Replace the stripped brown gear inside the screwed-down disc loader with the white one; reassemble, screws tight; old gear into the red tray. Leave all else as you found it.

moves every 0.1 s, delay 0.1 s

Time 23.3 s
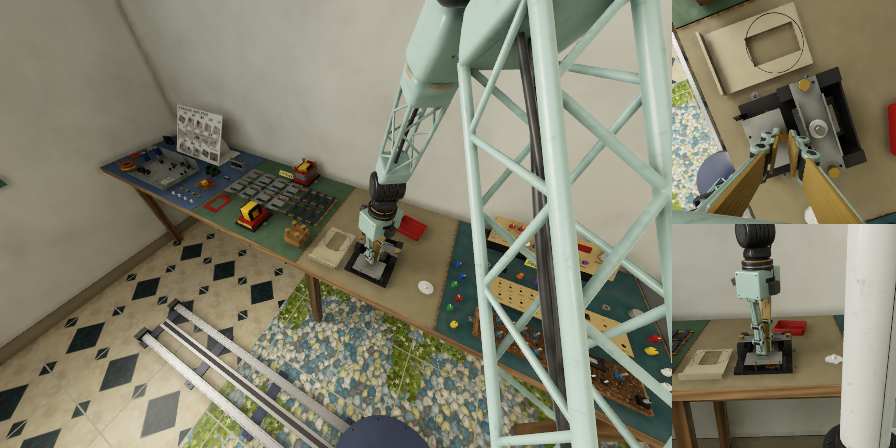C546 R537681377500600500578500562016e542489329

R499500501500460500500
R499500501500460500500
R499500501500460500500
R499500501500460500500
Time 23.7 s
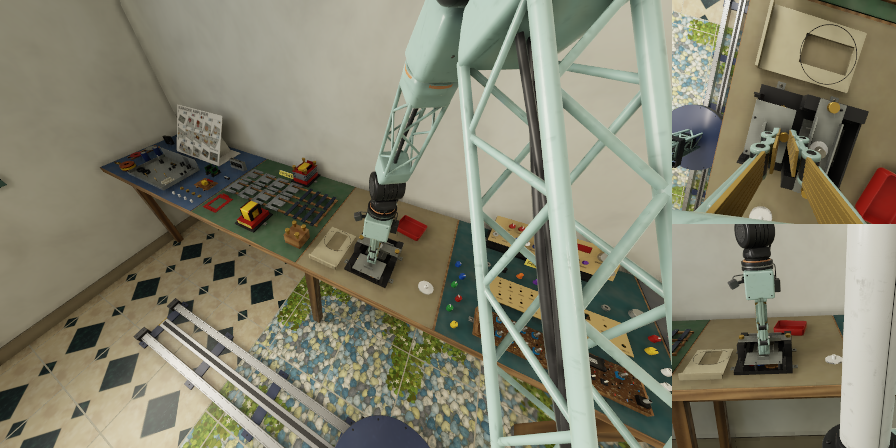C546 R537681377501600500528500596016e542489329

R499500501500460500500
R499500501500459501500
R499500501500460501500
R499500500500460500500
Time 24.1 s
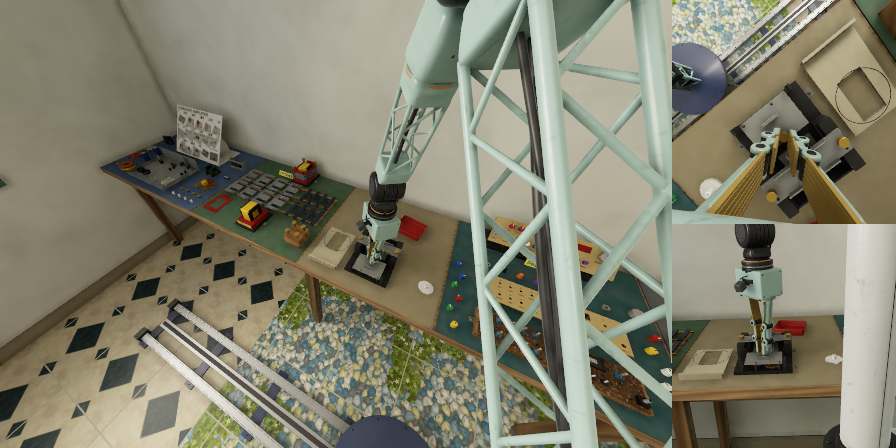C546 R537681377500600500466500594016e542489329

R499500500501460499500
R499500500500460500500
R499500500499459502500
R500500500499460501500
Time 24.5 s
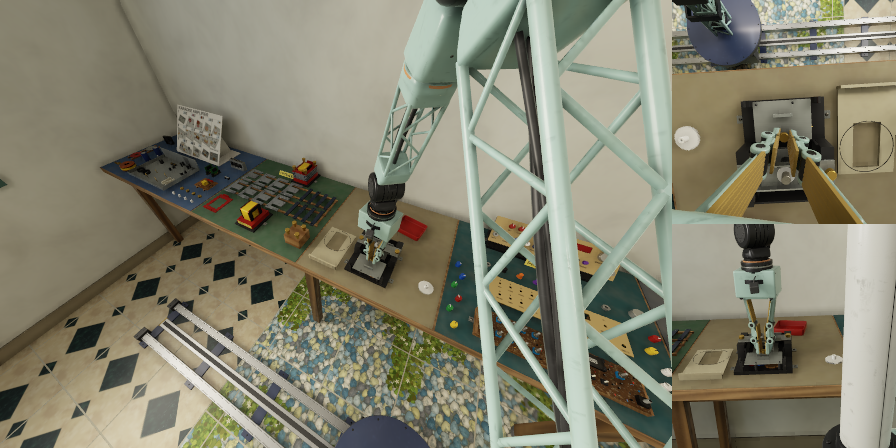C546 R537681377500600500418500558016e541489329

R500500500501460499500
R499500500501470499500
R499500500500486500500
hold
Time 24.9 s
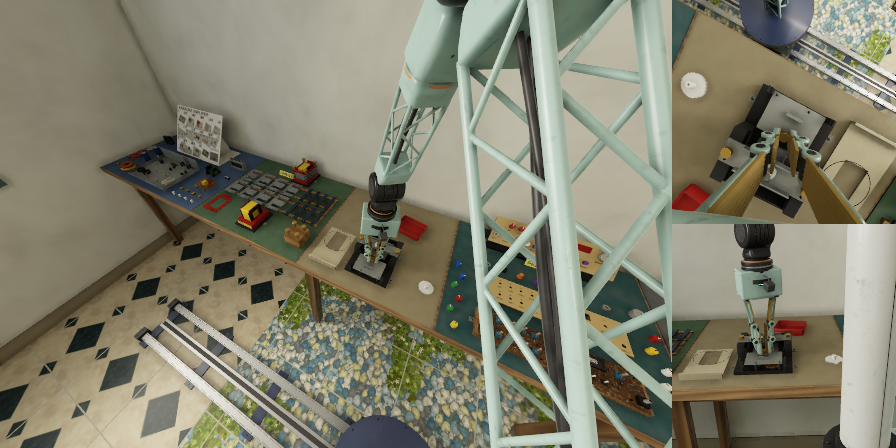C546 R537681377501600500401501512016e541489329

hold
R500500500
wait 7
R500500500500500500510
R500500500500500500508
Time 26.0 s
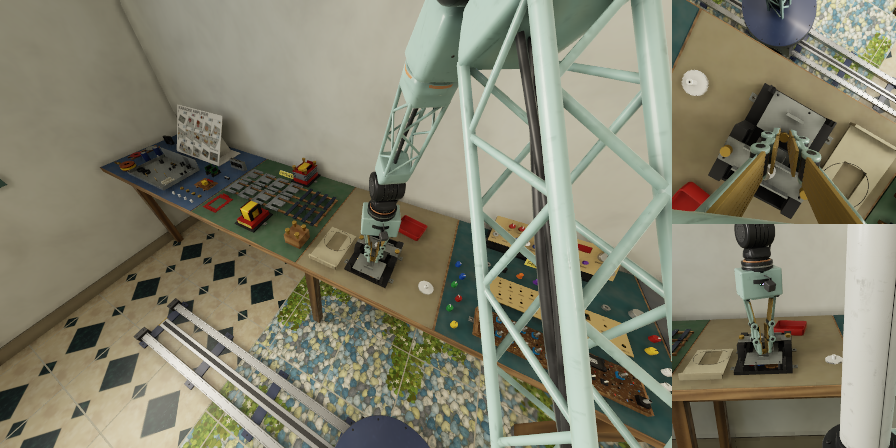C546 R537681377501600500401500511016e542489329

hold
hold
hold
R500500500500512500500
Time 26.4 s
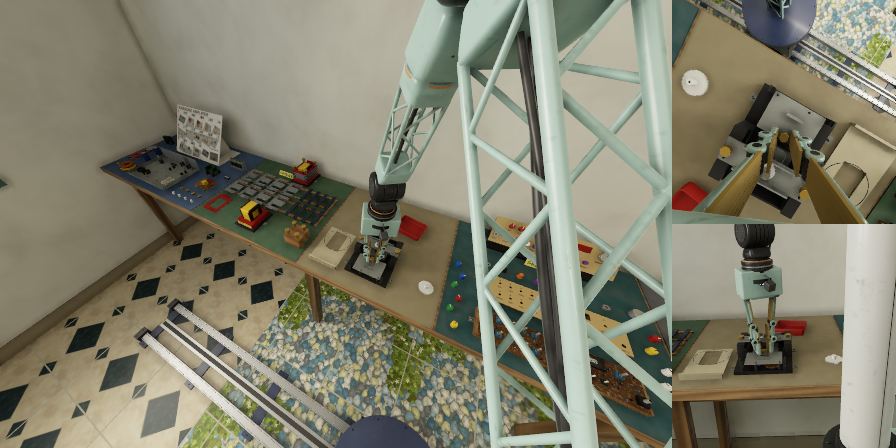C546 R537681377500600500401500511024e542489329

R500500500500529500500
R500500500500539500500
R500500500500541500500
R500500500500540500500
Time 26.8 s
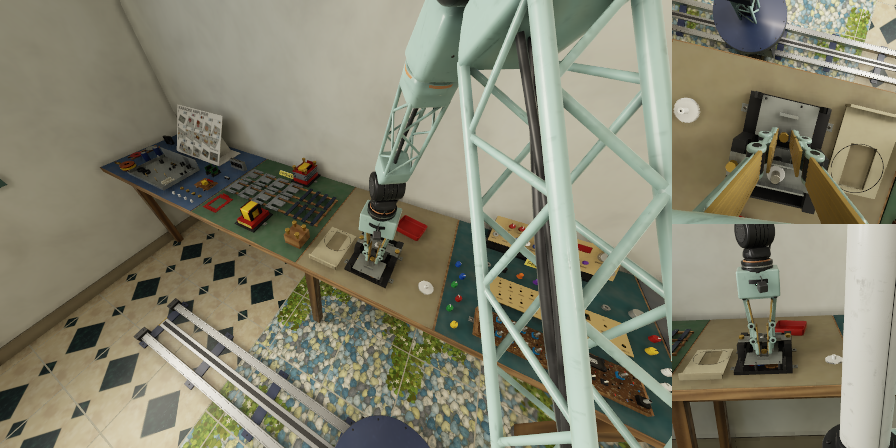C546 R537681377500600500411500546024e542489329

R500500500500540500500
R500500500500540500500
R500500500500540500500
R500500500501540500500
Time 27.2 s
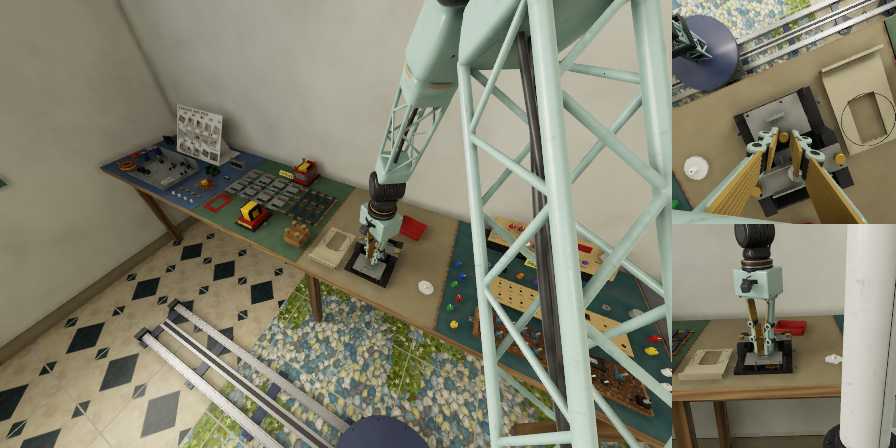C546 R537681377500600500454500589024e542489329

R500500500501540500500
R500500500500540500500
R500500500500540500500
R500500500500540500500
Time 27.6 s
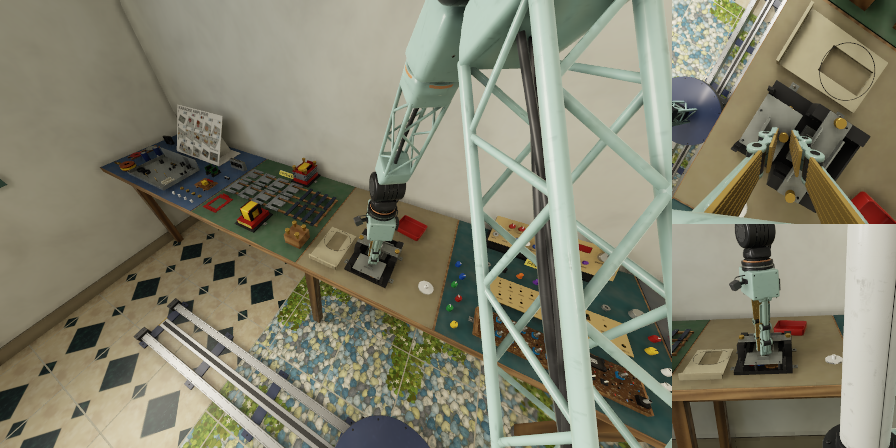C546 R537681377500600500514500599025e542489329

R500500500500540500500
R500500500500540500500
R500500500500540500500
R500500500500541500500
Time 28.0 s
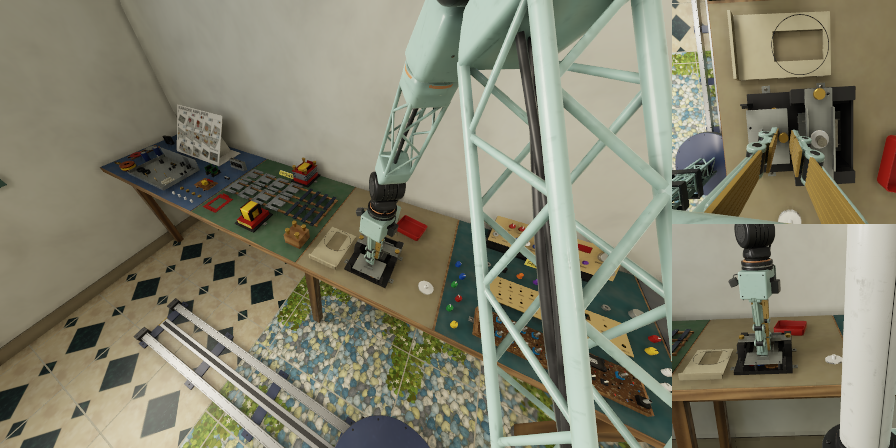C546 R537681377500600500569500572025e542489329

R500501500500540500500
R500500500500540500500
R500500500500540500500
R500500500500540500500
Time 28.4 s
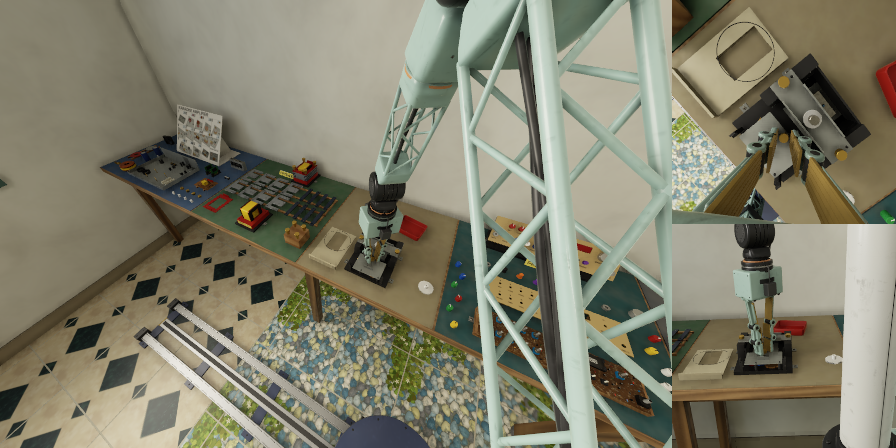C546 R537681377501600500598499518024e542489329

R500500500501540500500
R500500500501540500500
R500500500500540500500
R500500500500540501500
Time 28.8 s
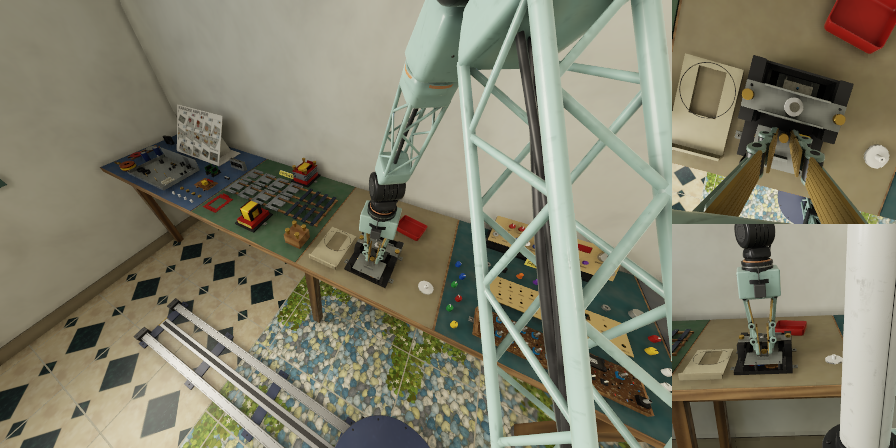C546 R537681377501600500591500458024e542489329

R500500500500540500500
R500500500500540500500
R499500500500540500500
R500500500500540500500
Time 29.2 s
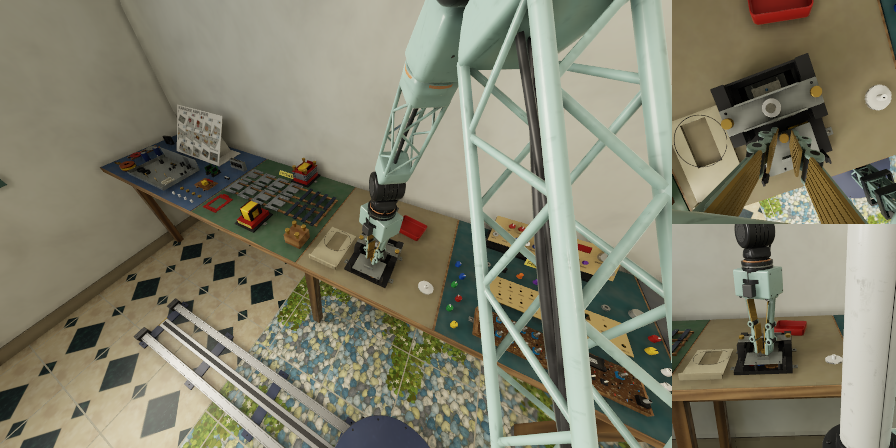C546 R537681377500600500549500413024e542489329

R500500500500540500500
R500500500500540500500
R500500500500540500500
R500500500501540500500
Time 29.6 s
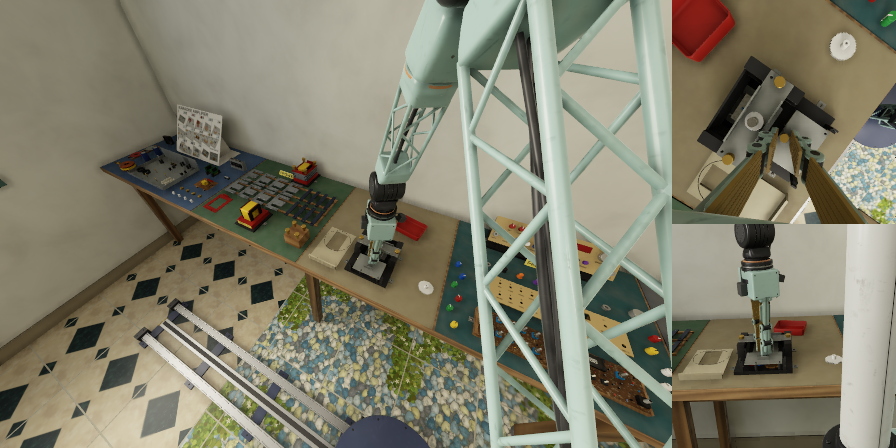C546 R537681377500600500489500401024e542489329

R500500500501540500500
R500500500500540500500
R500500500500540500500
R500500500500540500500
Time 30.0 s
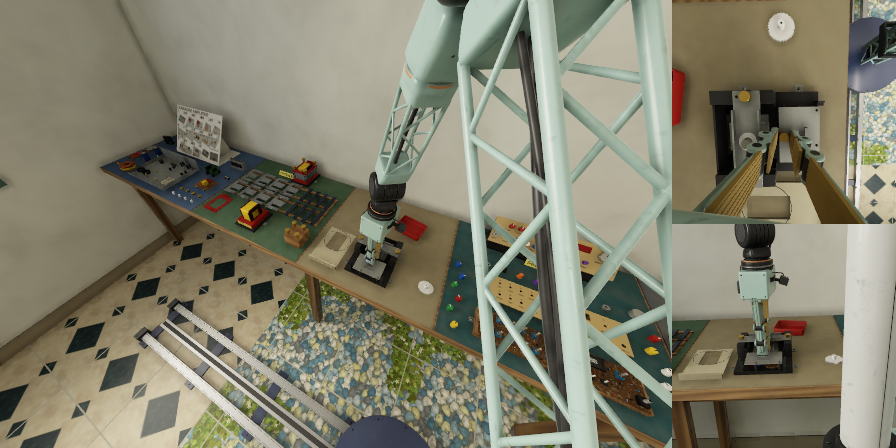C546 R537681377500600500434500425025e542489329

R500499500500538500500
R500500500500525500500
hold
hold
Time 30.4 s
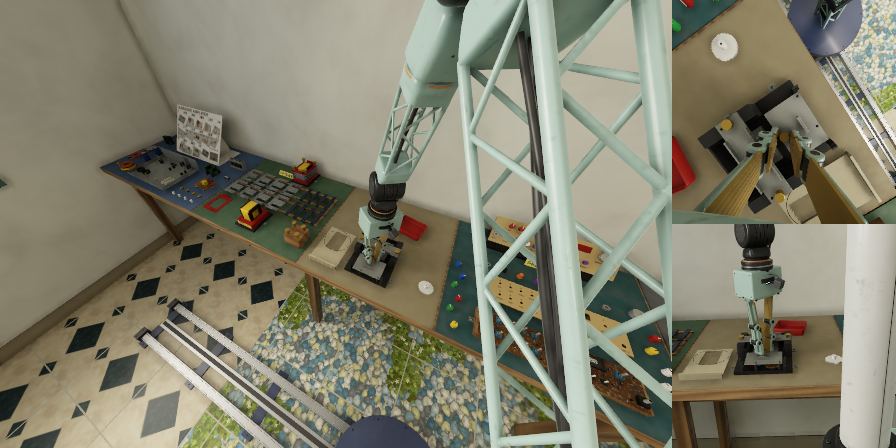C546 R537681377500600500405500469025e542489329

R500501501500500500485
hold
R500500500
hold
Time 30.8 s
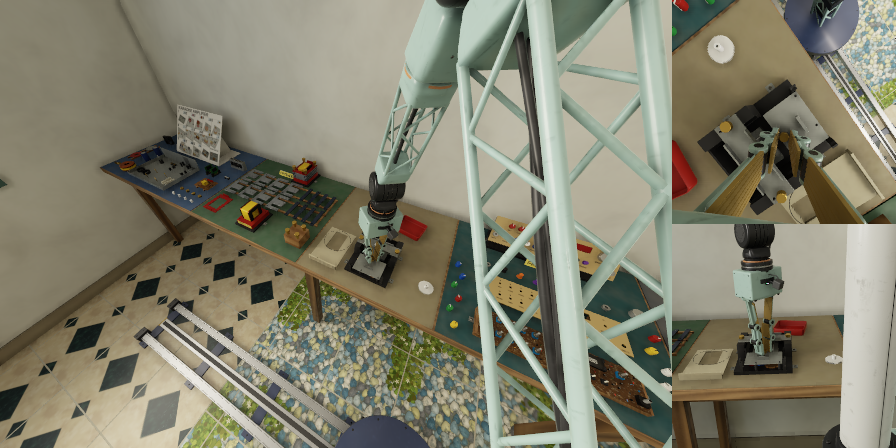C546 R537681377500600500405500470017e542489329

hold
hold
R500499500500498500500
R500499500500484500500
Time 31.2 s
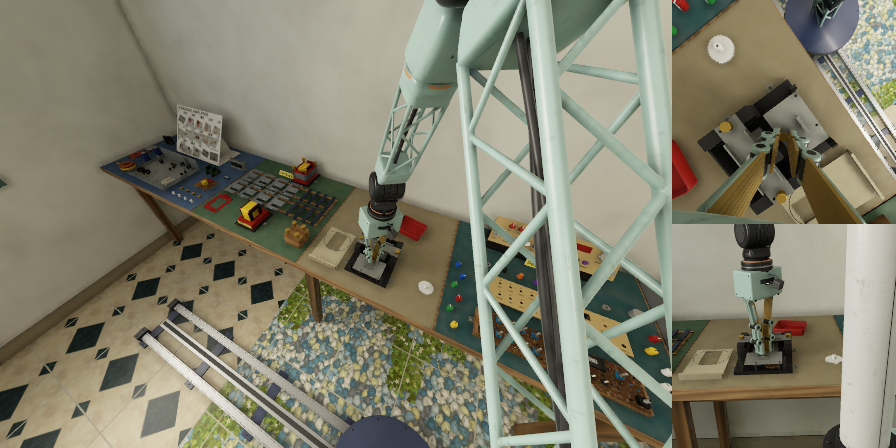C546 R537681377500600500405500469016e542489329

R500499500500468500500
R500499500500461500500
R500499500500460500500
R501499500500460500500
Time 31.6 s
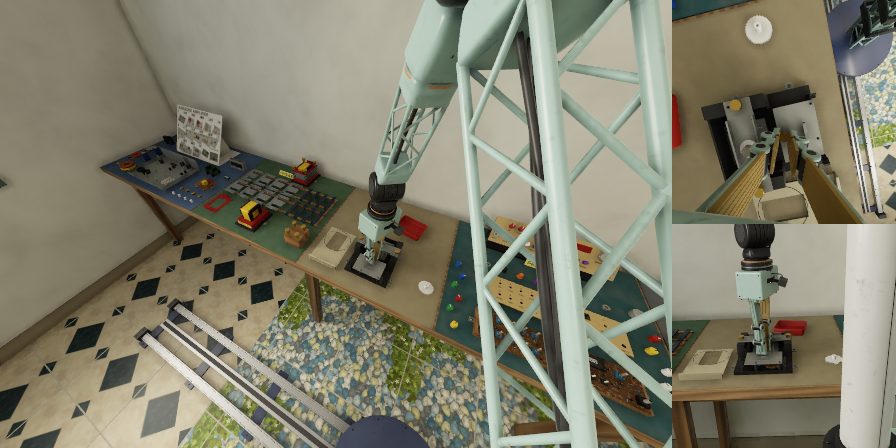C546 R537681377500600500430500429016e542489329

R501499500500460500500
R501499500500460500500
R501499500499460499500
R501499500500460499500
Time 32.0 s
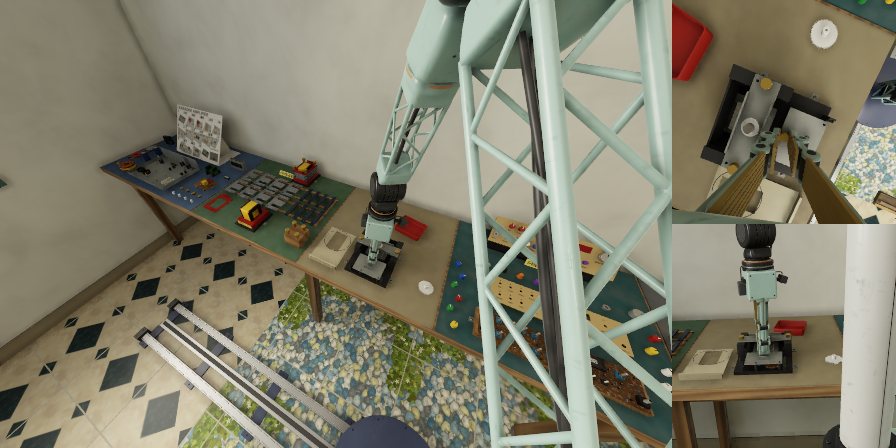C546 R537681377500600500484500401016e542489329

R501499501500460500500
R501499501500460500500
R501499501500460499500
R501499501501459499500
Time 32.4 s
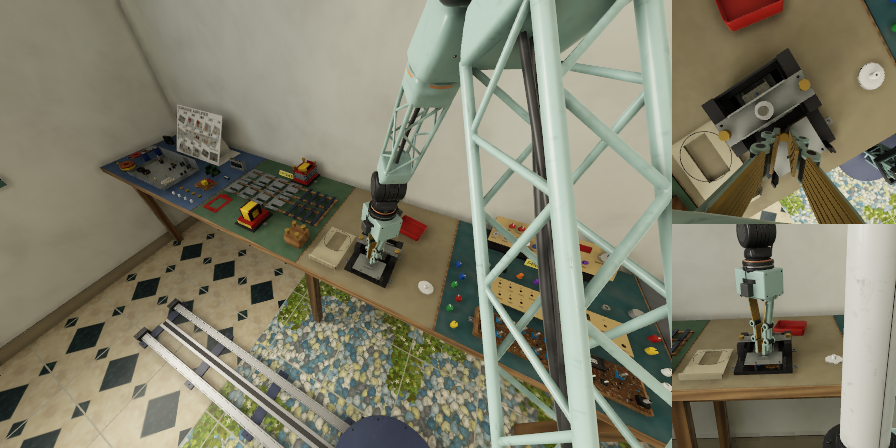C546 R537681377499600500544500410016e542489329

R501499501500460500500
R500499501500460500500
R500500501501460499500
R500500501501460499500
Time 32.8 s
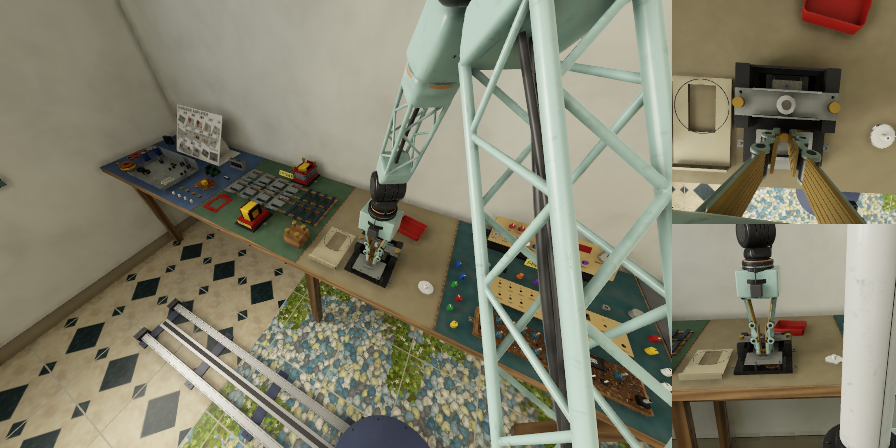C546 R537681377500600500588500453016e542489329

R500500502500460500500
R500500502499460500500
R500500502500460500500
R500500501501460500500
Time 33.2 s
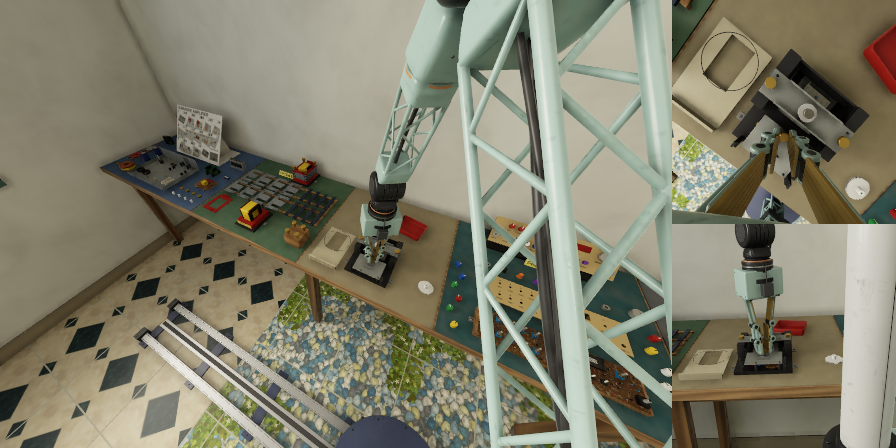C546 R537681377500600499599500513016e542489329

R500500501501460500500
R500500501500460500500
R499500501500460500500
R499500501500460500500
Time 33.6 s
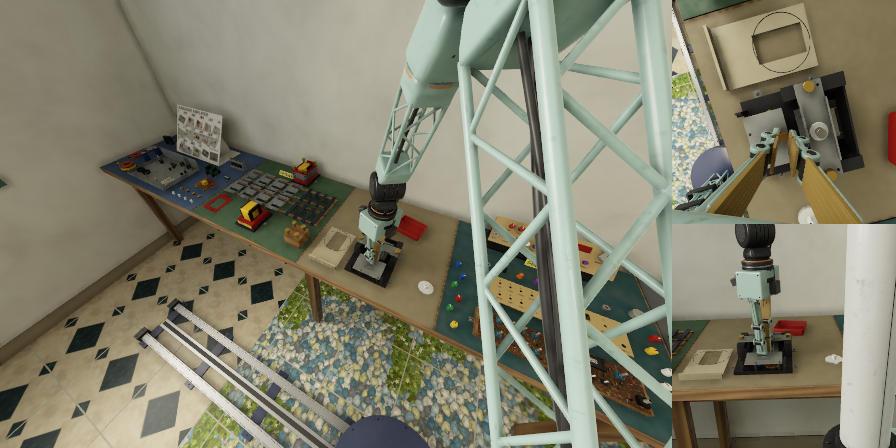C546 R537681377500600500573500568016e542489329

R499500501500460500500
R499499501500460500500
R499500501500459501500
R499500501500459501500
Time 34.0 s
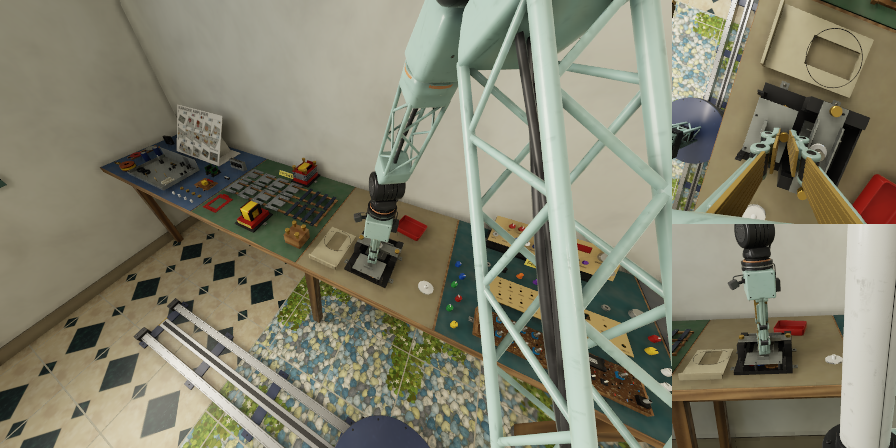C546 R537681377501600500520500598016e542489329

R499500501500460500500
R499499501501460500500
R499499500500460500500
R499499500500460501500
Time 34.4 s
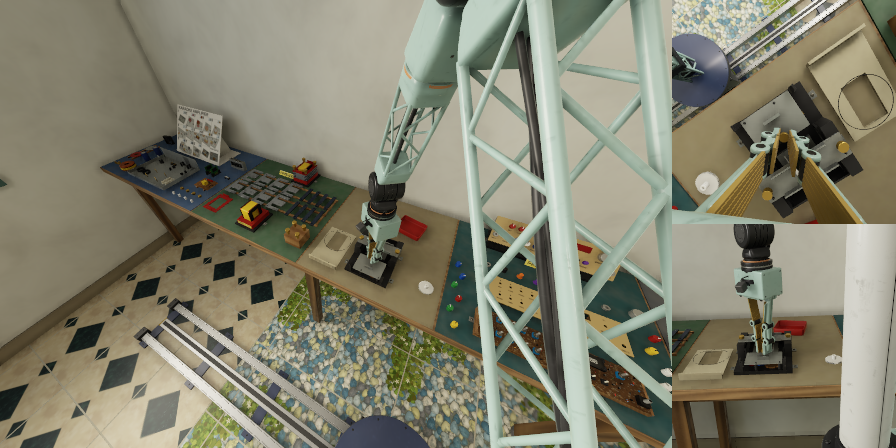C546 R537681377501600500459500591016e542489329

R499500500500460500500
R499500500500460500500
R499500500500460500500
R499500500500459500500
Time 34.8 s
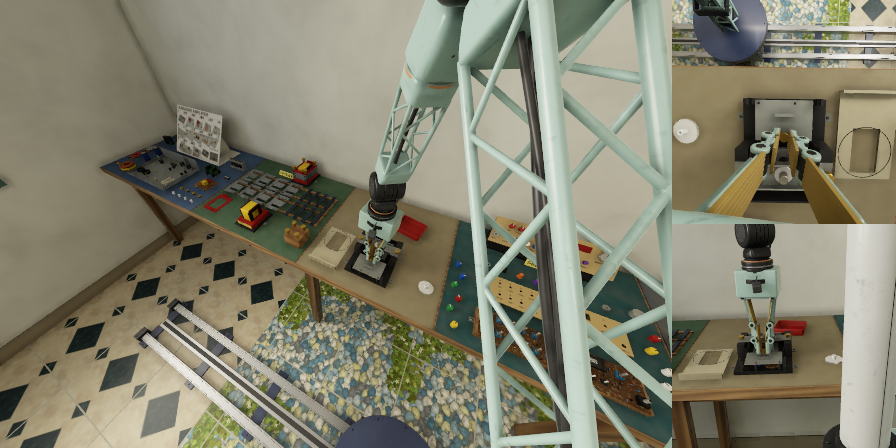C546 R537681377500600500414500551016e542489329

R500499500500463500500
R500500500500479500500
hold
R500500500500499500500
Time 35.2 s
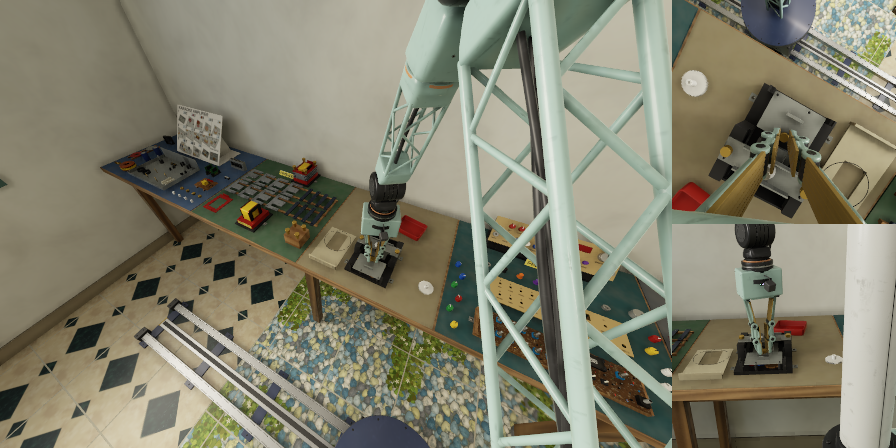C546 R537681377500600500401500511016e542489329

hold
hold
R500500500500500500510
R500500500500500500508
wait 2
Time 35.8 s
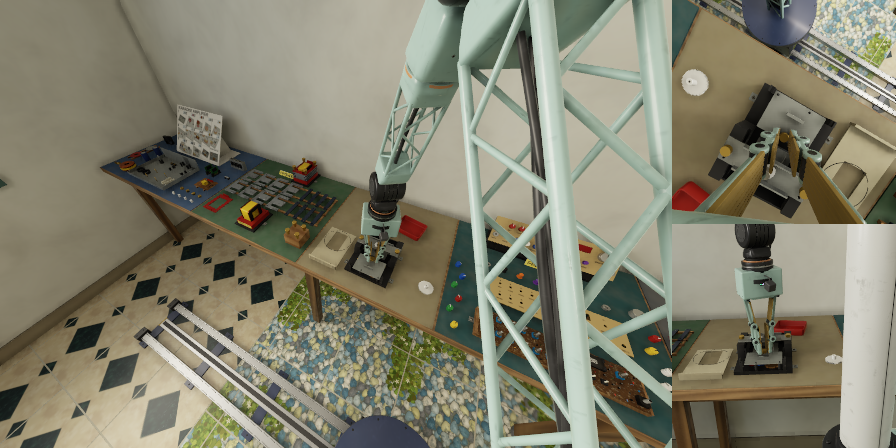C546 R537681377500600500401500511024e542489329

R500500500500504500500
R500500500500519500500
R500500500500534500500
R500500500500540500500
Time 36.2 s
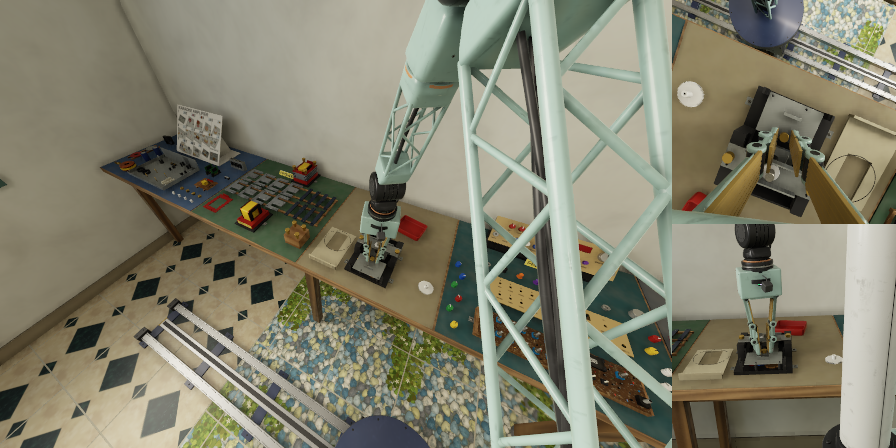C546 R537681377500600500405500530024e542489329

R500500500500540500500
R500500500500540500500
R500500500500540500500
R500500500500540500500
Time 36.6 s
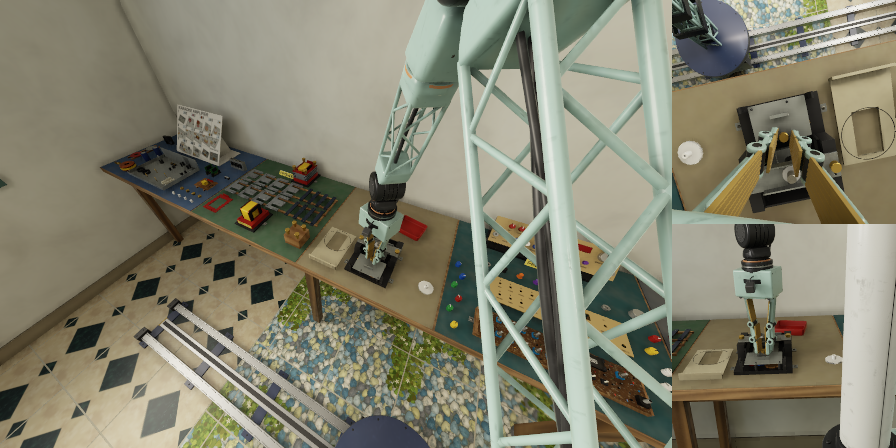C546 R537681377501600500440500580024e542489329

R500500500500540500500
R500500500500540500500
R500500500500540500500
R500500500500540500500
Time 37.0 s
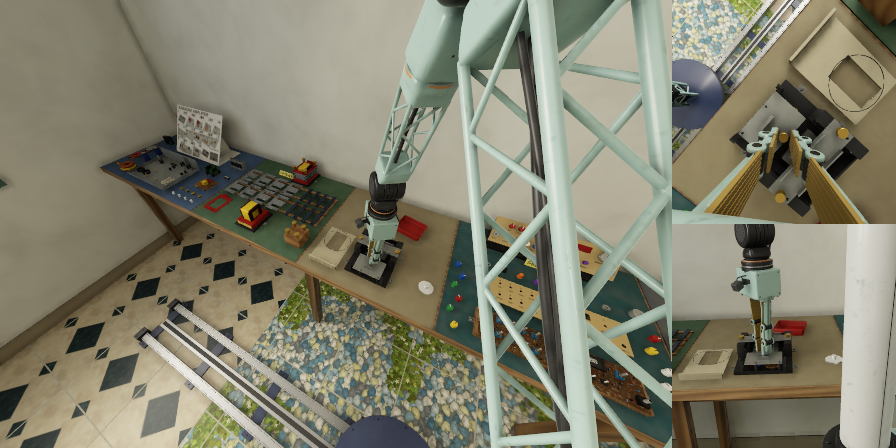C546 R537681377500600500498500600024e542489329

R500500500500540500500
R500500500501540500500
R500500500501540500500
R499500500500540500500
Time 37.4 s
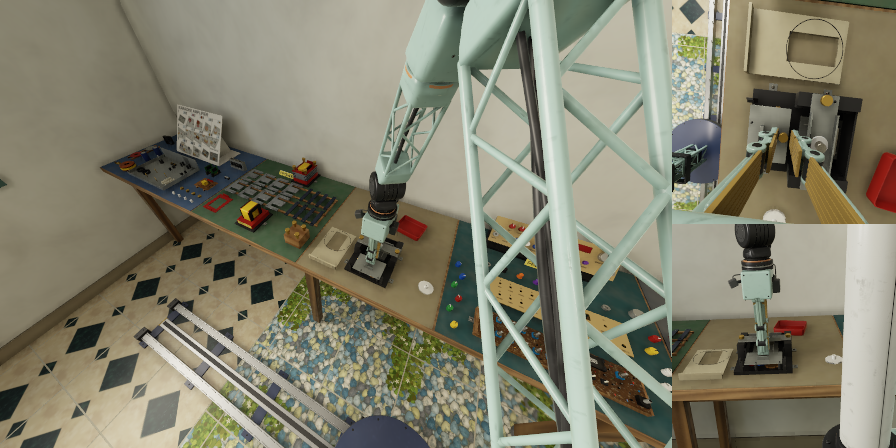C546 R537681377500600500556499583024e542489329

R499500500500541500500
R500500500500540500500
R500499500500540500500
R500500500500540500500
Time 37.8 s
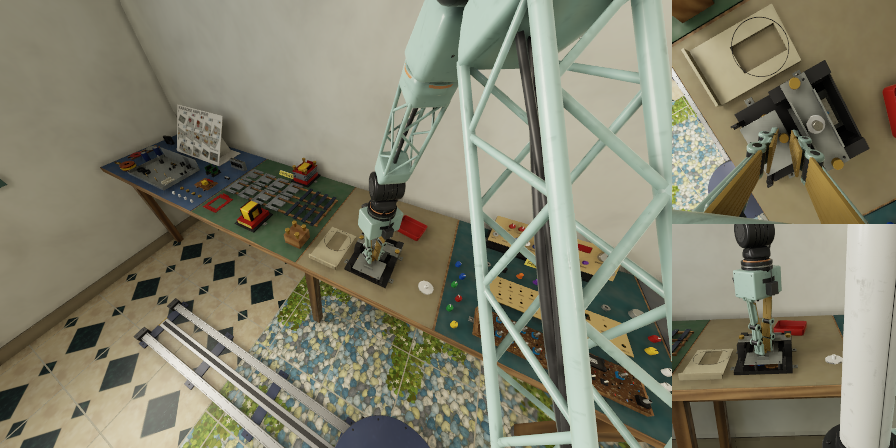C546 R537681377501600500594499535024e542489329

R500500500500540500500
R500500500500540501500
R500500500500540501500
R500500500500540500500
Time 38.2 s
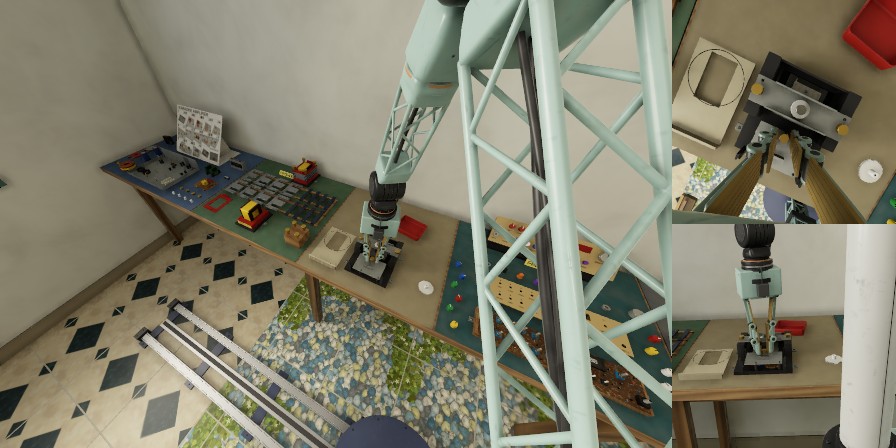C546 R537681377500600500597500474024e542489329

R500500500500541500500
R500500500500540500500
R500500500500540500500
R500500500500540500500
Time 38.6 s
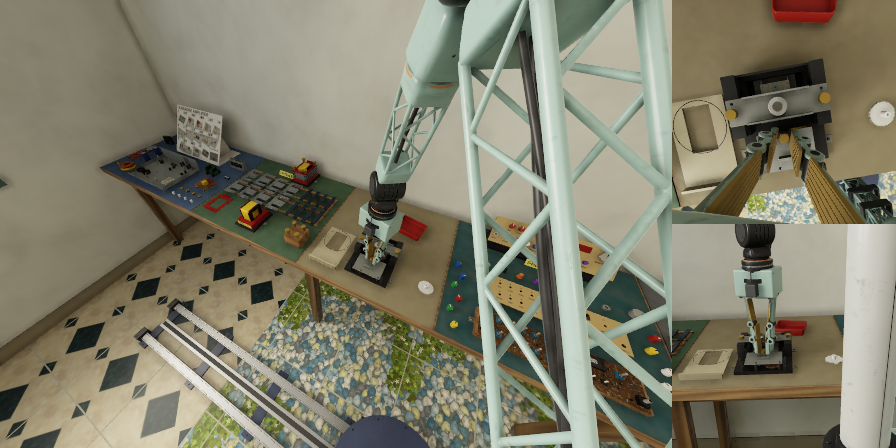C546 R537681377500600500563500423024e542489329

R500500500500540500500
R500500500500540500500
R500500500500540500500
R500500500500540500500
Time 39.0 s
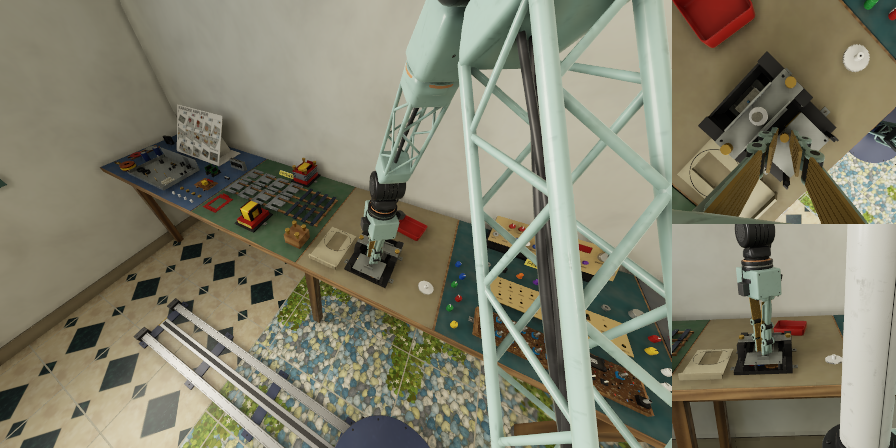C546 R537681377500600500506500400024e542489329

R500500500500540500500
R500500500500540500500
R500500500500540500500
R500500500500540500500
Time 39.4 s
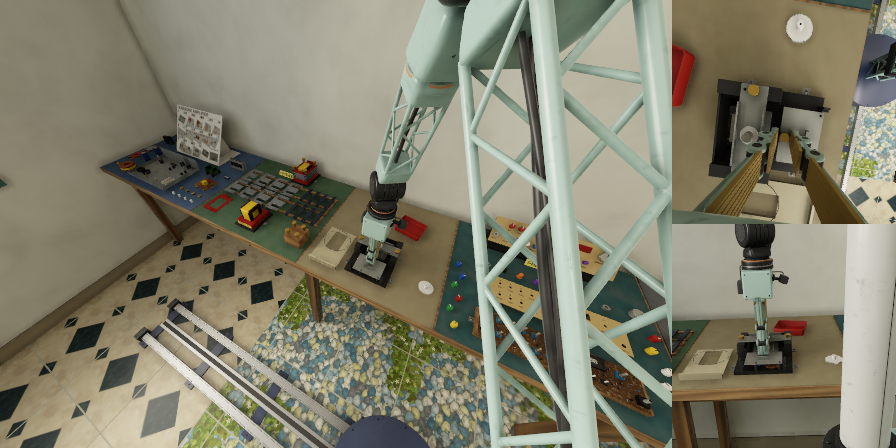C546 R537681377500600500447500415024e542489329

R500500500500540500500
R500500499500540500500
R500500499500534500500
R500500500500518500500
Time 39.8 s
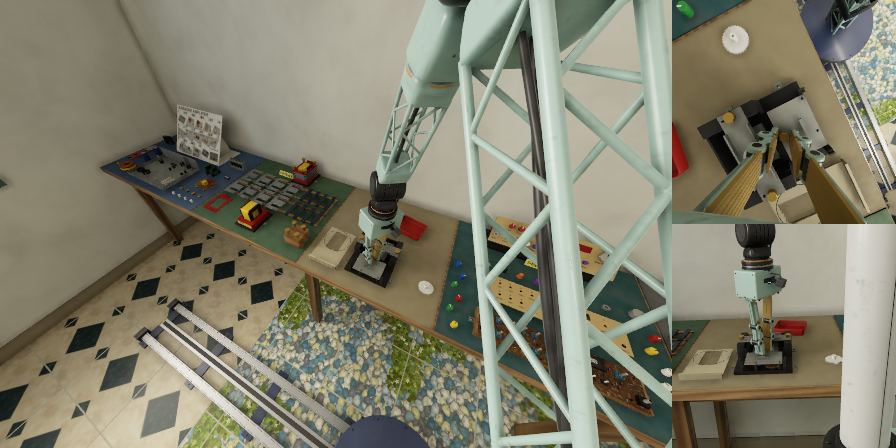C546 R537681377500600500408500460024e542489329

hold
hold
R500500500500500500485
hold
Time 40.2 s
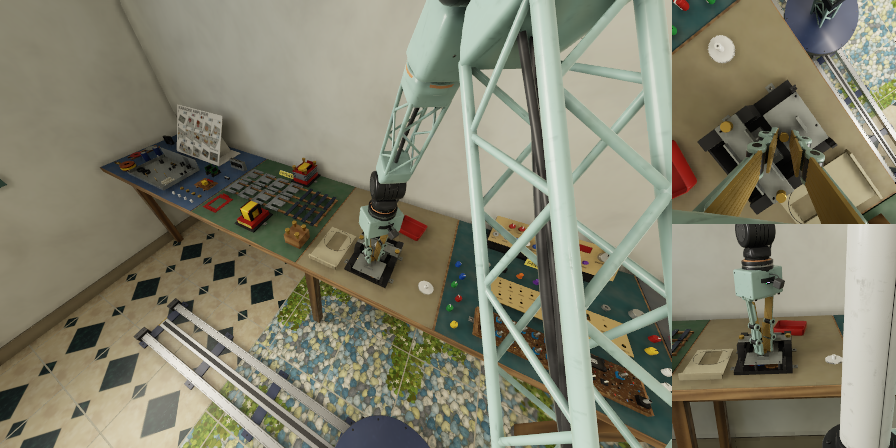C546 R537681377500600500405500469024e542489329

hold
hold
hold
hold
R500500500500493500500
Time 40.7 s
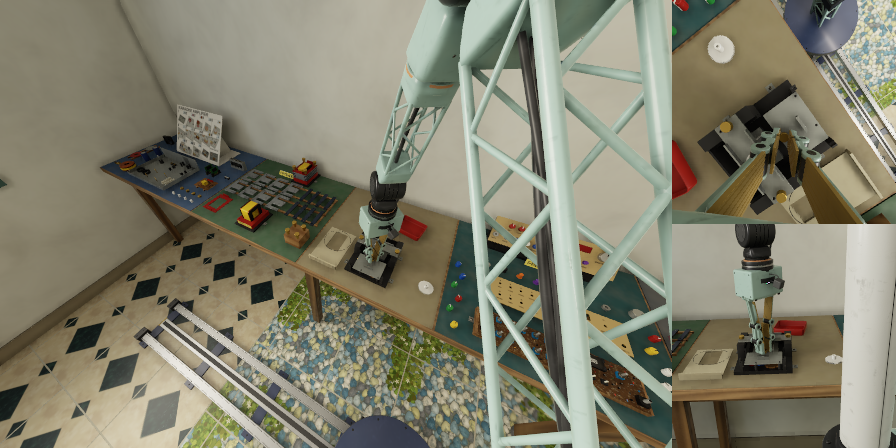C546 R537681377500600500405500470016e542489329

R500500500500477500500
R500500500500465500500
R500500500500461500500
R500500500500460500500
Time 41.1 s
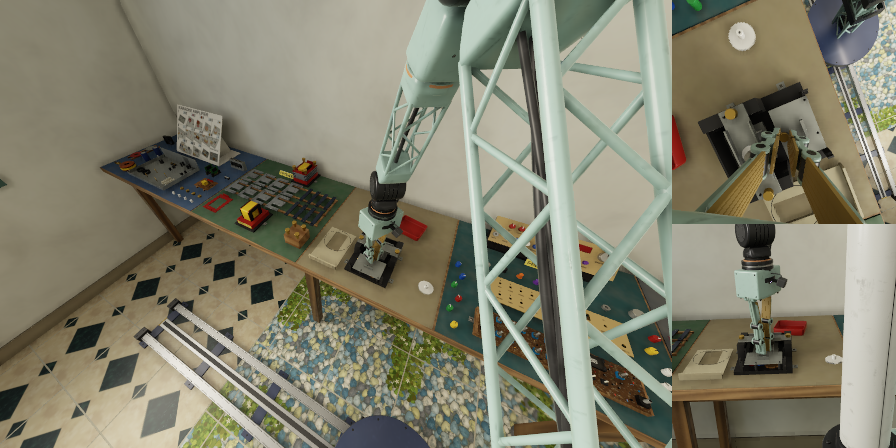C546 R537681377500600500419500442016e542489329

R500500500500460500500
R500500500500460500500
R500500500500460500500
R500500500500459500500
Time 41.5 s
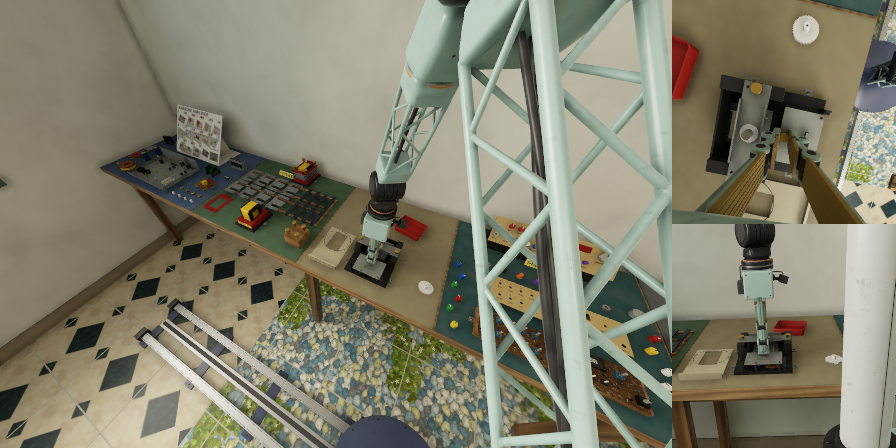C546 R537681377500600500467500406016e542489329

R500500501500460500500
R500500501500460500500
R500500501500460500500
R500500501500460500500
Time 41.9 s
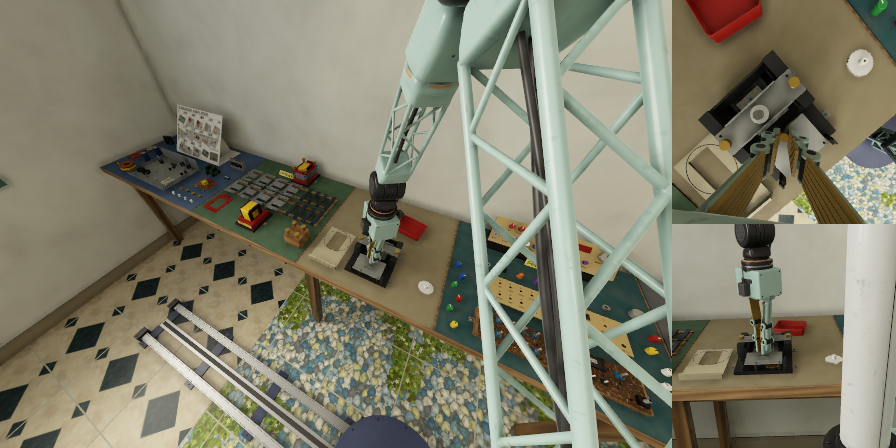C546 R537681377500600500528500404016e542489329

R500500501500460500500
R500500501500460500500
R500500501500460500500
R500500501500460500500
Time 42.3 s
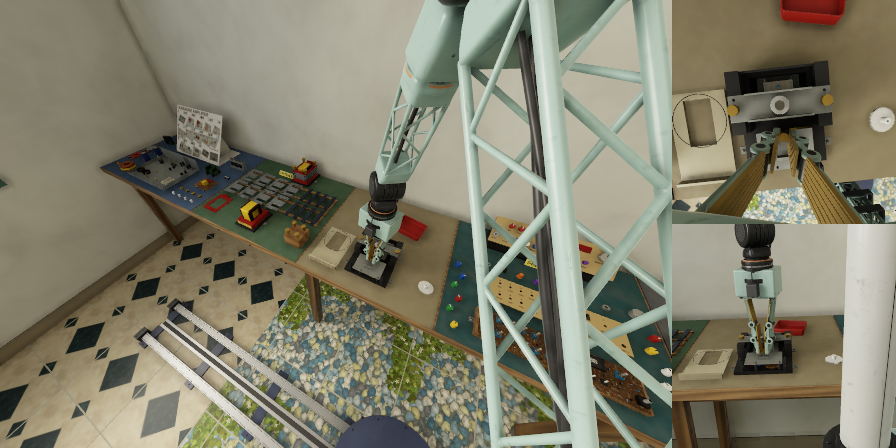C546 R537681377500600500579500438016e542489329

R500500501500460500500
R500500501500459500500
R500500501500459500500
R500500501501460500500
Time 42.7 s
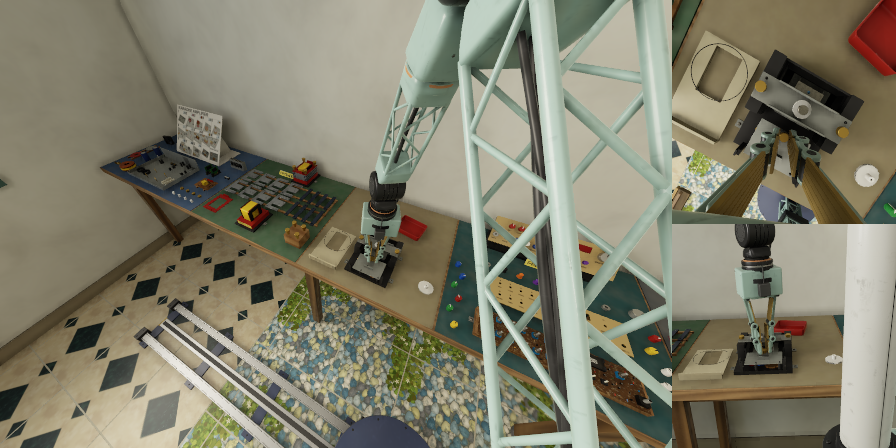C546 R537681377500600500600500496016e542489329

R500500501501460500500
R500500501500460500500
R500500501499460500500
R500500501500460500500
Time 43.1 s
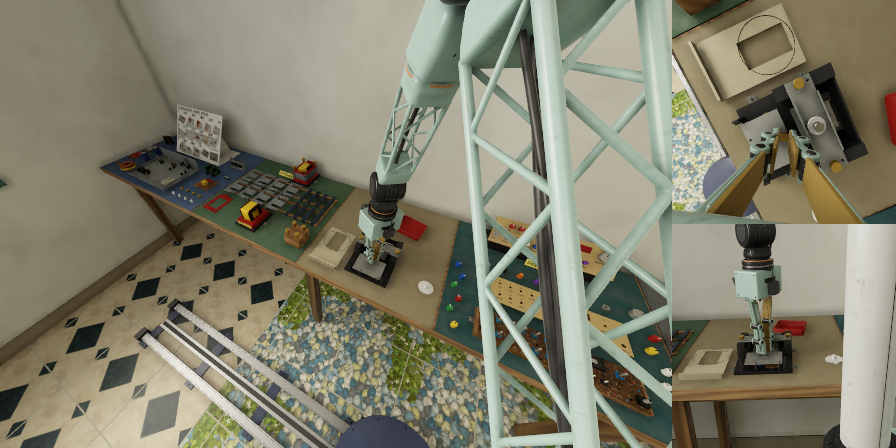C546 R537681377500600500584500555016e542488329

R499500501501460500500
R499500501501460500500
R499500501500460500500
R500500501500459500500
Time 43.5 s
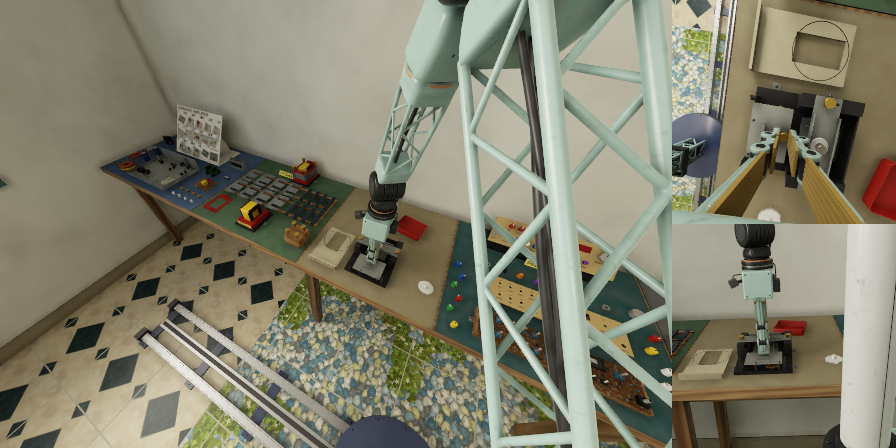C546 R537681377501600500537500593016e542489329

R500500501500459500500
R499500501500460501500
R499500501500460501500
R499500500501460500500
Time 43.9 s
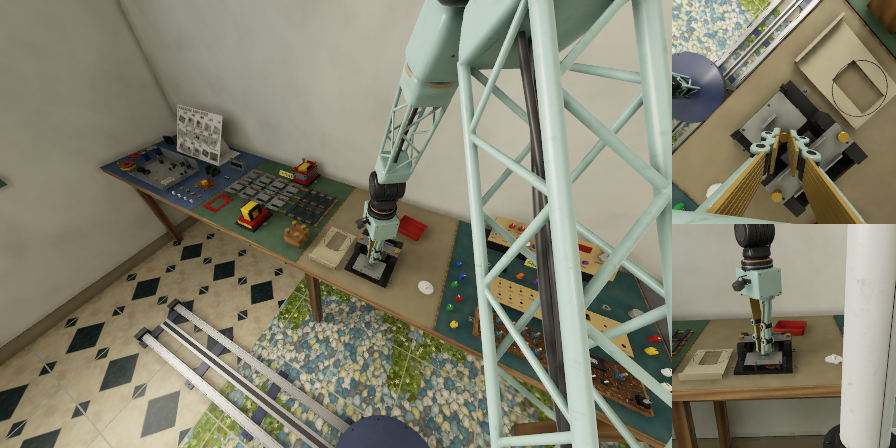C546 R537681377500600499475501597016e542489329

R500500500501460500500
R499500500500460500500
R499500501499460500500
R499500500500460500500
